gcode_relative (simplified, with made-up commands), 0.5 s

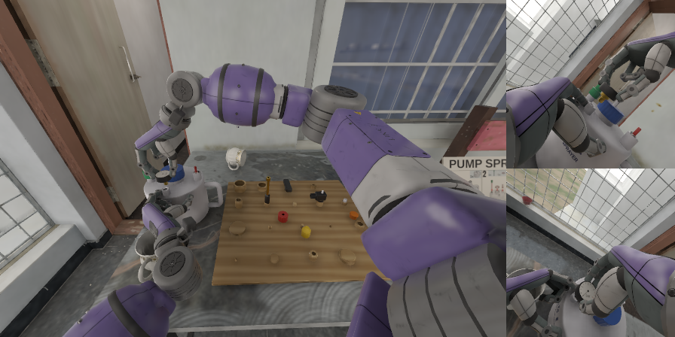R 611 -191 204, -1 0 -100, 76 65 -1, 30, tips 14 23 124, 23 68 125, 6 67 125, -10 43 56. L 594 -201 132, 61 -78 -13, -79 -58 -20, 42, tips 15 -8 125, 15 -85 125, 6 -44 74, -10 -40 66. Base. Head -48 31. Camera 182 -67 440, 58 -64 -51, -74 -67 0

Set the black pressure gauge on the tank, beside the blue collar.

T1 G91 G1 X2.3 Y4.4 Z-6.3 A0.2 B0.2 C1.0 S15.5
T2 G91 G1 X0.0 Y0.0 Z0.0 A0.0 B0.0 C0.0 S40.6
